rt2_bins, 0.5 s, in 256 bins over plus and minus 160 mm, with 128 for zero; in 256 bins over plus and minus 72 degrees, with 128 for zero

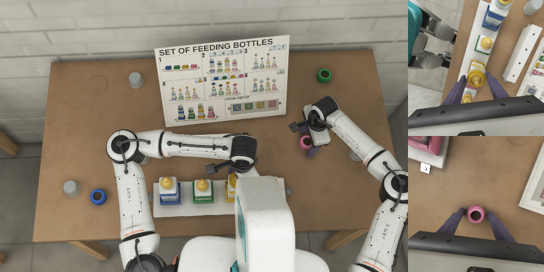R 574 -159 16, 0 0 -100, 94 34 0, 75. L 364 57 155, 1 0 -100, 79 61 1, 60. Base. Camera -31 77 1446, 37 7 -93, 15 -99 -1

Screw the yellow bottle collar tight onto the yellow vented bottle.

0 128 128 128 128 128 128 105 128 128 127 127 128 194 136 128 128 128
